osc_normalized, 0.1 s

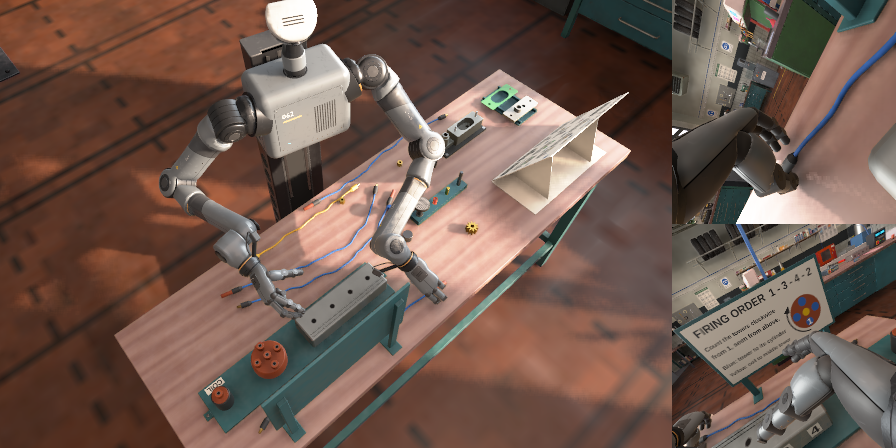R 533 -245 1061, 38 81 -45, 90 -43 -1, 96, tips 17 -13 122, 29 106 123, 6 107 125, -13 40 67. L 637 143 879, 7 47 -88, -98 -12 -14, 42, tips 14 -18 123, 26 -77 124, 6 -76 124, -13 -40 67. Base. Camera 1118 -395 2282, -50 23 -83, 46 89 -3

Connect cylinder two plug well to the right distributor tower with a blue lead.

[0.000, 0.000, 0.000, 0.000, 0.000, 0.000, -1.00, 0.000, 0.000, 0.000, 0.000, 0.000, 0.000, 0.000, 0.000, 0.000, 0.000, 0.000, 0.000, -0.005, -0.003, 0.004, 0.000, 0.000, 0.000, 0.22, -0.006, -0.022, -0.003, -0.001, 0.013, 0.000, 0.000, 0.021, 0.000, 0.000, 0.000, 0.000, 0.000, 0.000, 0.000]
